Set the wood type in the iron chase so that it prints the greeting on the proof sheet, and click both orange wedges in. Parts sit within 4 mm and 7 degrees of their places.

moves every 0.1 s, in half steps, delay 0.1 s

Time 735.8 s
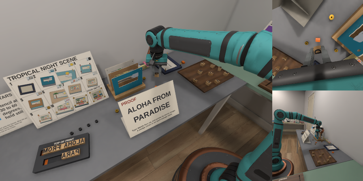C547 R516631399507600499402507518024

R373498404500534498500
R374500401498534499500
R376500401497532499500
R377500401497532499500
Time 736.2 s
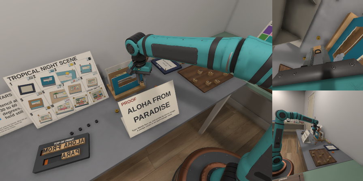C547 R493631382508600497408508538024

R377500399497532499500
R378500398496534497500
R379500398496534497500
R381500398496532498500
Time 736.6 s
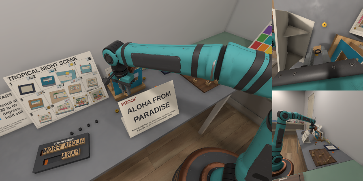C547 R471631364509599495418510556024

R380500396497532500500
R382500395497532500500
R382498394497534500500
R383498393494534500500
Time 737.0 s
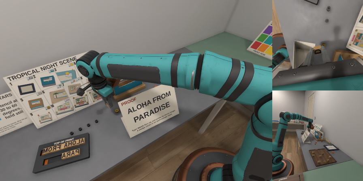C547 R450631346509599492430512571024

R384498393494534500500
R386500393496532499500
R385502393496532499500
R386512391496532499500
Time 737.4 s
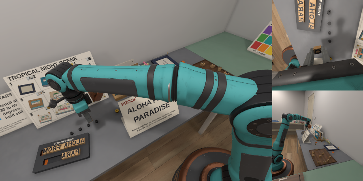C547 R429631327508599489446514583024

R387528390496534500500
R387550390496534500500
R393566395496532500500
R407578411496526500500
